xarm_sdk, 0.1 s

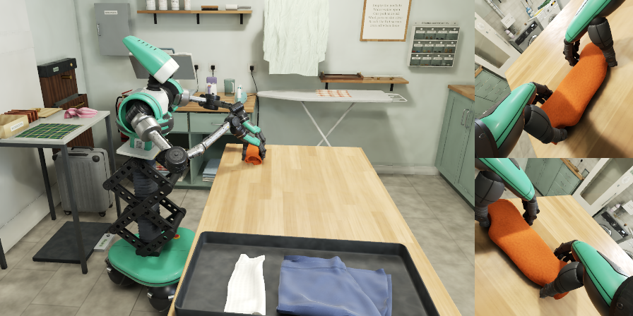R 562 -78 168, -1 5 -100, 93 36 1, 72, tips 15 3 127, 21 88 125, 4 93 125, -13 91 121, -28 96 107. L 551 72 168, 0 -5 -100, -93 36 -2, 70, tips 15 -5 124, 21 -88 125, 4 -93 125, -13 -94 122, -28 -96 106. Base. Camera 717 -1901 879, -12 92 -37, 99 12 0
right.set_servo_cartesian([561.7, -78.0, 167.9, 179.6, -2.7, 111.2])
right.set_gripper_position(639)
right.move_thumb(14.7, 3.2, 126.8)
right.move_index(20.9, 87.8, 125.2)
right.move_middle(3.7, 92.9, 125.4)
right.move_ring(-12.8, 91.5, 121.2)
right.move_little(-28.0, 95.8, 106.6)
left.set_servo_cartesian([550.7, 71.7, 168.3, -179.0, -2.5, -110.9])
left.set_gripper_position(619)
left.move_thumb(14.8, -5.4, 124.5)
left.move_index(21.1, -87.7, 125.4)
left.move_middle(3.7, -92.8, 125.4)
left.move_ring(-12.8, -93.8, 122.0)
left.move_little(-28.1, -96.0, 106.5)
base.move(0.0, 0.0, 0.0)

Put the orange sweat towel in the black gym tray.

right.set_servo_cartesian([561.8, -78.1, 168.1, 179.6, -2.6, 111.2])
right.set_gripper_position(564)
right.move_thumb(14.7, -2.6, 124.7)
right.move_index(20.9, 75.2, 125.2)
right.move_middle(3.7, 80.9, 125.5)
right.move_ring(-12.8, 78.4, 121.2)
right.move_little(-27.5, 86.2, 109.1)
left.set_servo_cartesian([550.6, 71.6, 168.4, -179.0, -2.5, -110.9])
left.set_gripper_position(427)
left.move_thumb(14.8, -17.9, 124.5)
left.move_index(21.1, -76.1, 125.5)
left.move_middle(3.7, -80.7, 125.4)
left.move_ring(-12.8, -82.7, 122.0)
left.move_little(-27.5, -86.5, 109.0)
base.move(-0.2, 0.0, 0.0)
